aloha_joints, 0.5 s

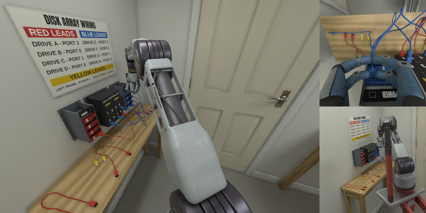R joints 18 47 53 4 76 -139, 974 -216 1079, 8 4 -100, -50 87 0, 0, tips 19 -8 130, 18 5 131, -18 13 130, -18 -15 130. Torso joints 419. Base. Camera 276 131 1414, 65 -56 -51, -65 -76 0
[0.323, 0.822, 0.932, 0.068, 1.332, -2.427, 0.00, 0.019, -0.008, 0.130, 0.018, 0.005, 0.131, -0.018, 0.013, 0.130, -0.018, -0.015, 0.130, 0.419, 0.000, 0.000, 0.000]

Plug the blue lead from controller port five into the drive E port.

[0.315, 0.833, 0.910, 0.069, 1.338, -2.420, 0.00, 0.018, 0.009, 0.118, 0.018, -0.021, 0.109, -0.018, -0.013, 0.112, -0.018, 0.012, 0.111, 0.419, 0.000, 0.000, 0.001]
